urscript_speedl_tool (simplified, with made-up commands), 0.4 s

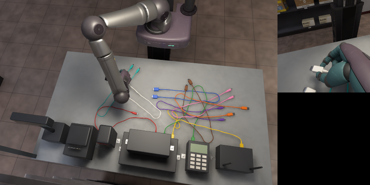R -203 1088 592, -55 71 45, 59 -5 80, 4, tips 17 33 124, 16 60 125, 7 45 62, -10 42 56, -22 42 51. Base. Camera 1950, -6 91 40, 100 7 0

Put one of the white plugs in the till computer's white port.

speedl(in_tool([-0.088, -0.057, -0.109, 0.65, 0.06, -0.65]), a=5)
rq_move(255)
set_thumb([0.001, 0.003, -0.003])
set_index([0.000, 0.000, 0.000])
set_middle([0.000, 0.000, 0.000])
set_ring([0.000, 0.000, 0.000])
set_little([0.000, 0.000, 0.000])
set_base([0.000, 0.000, 0.000])
